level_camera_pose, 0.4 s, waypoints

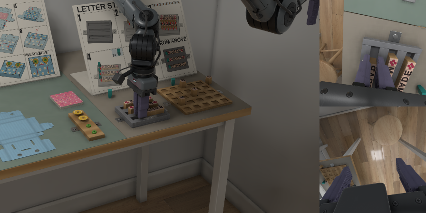R 494 477 1453, 0 100 0, 51 0 -86, 94. L -21 758 1414, 0 100 0, -50 0 86, 15. Base. Camera 794, 2 46 89, 100 -5 0
R624619613500600500551500414094 L495690604500600500450500586015 B500500500

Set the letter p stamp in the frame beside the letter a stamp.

L495690604500600500450500586030
